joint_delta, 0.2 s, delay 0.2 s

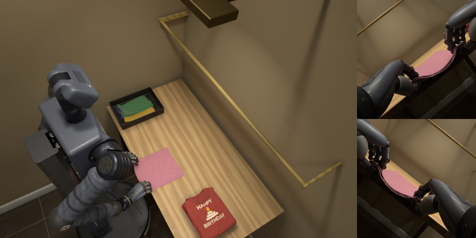R joints -55 -6 2 99 -16 34 9, 212 -174 814, 64 5 -76, 76 6 64, 1, tips 16 42 122, 21 57 125, 4 58 124, -13 54 122, -27 57 109. L joints -27 19 -55 95 -112 -38 113, 240 -19 815, 57 -25 -78, -72 31 -63, 1, tips 16 -41 122, 21 -57 124, 4 -58 125, -12 -54 121, -28 -56 110. Torso joints 838. Base. Camera -48 -697 2248, 39 44 -81, 78 -62 4

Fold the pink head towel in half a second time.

R473540466609538348484499t501509496i499493498m500498499r500501500l500500500 L442462587588636618307499t500499500i500502499m500500500r500499500l500499500 B500500500
